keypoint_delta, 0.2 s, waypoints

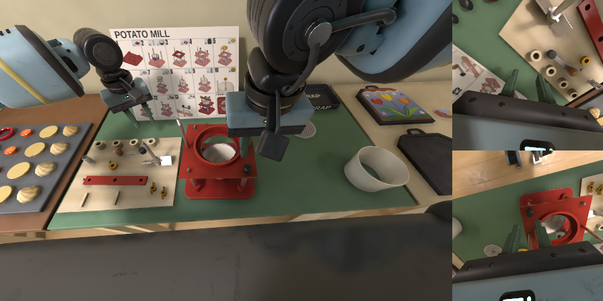R 56 250 167, -1 100 0, -100 0 -7, 31. L -270 360 356, 3 100 -4, -82 0 -57, 36. Base. Head -4 56. Camera 452, 0 83 55, 100 0 0

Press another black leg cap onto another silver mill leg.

R521457525499500499499500499 L552503507501500496505500490 B500500500 E500499
